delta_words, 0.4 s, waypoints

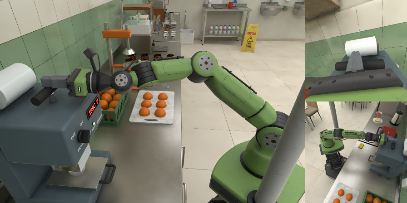R -321 262 538, -100 -7 -6, -6 2 100, 0. Camera 733, -1 53 85, 100 2 0

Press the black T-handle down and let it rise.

R left 2 down 2 tipright 1 open 5
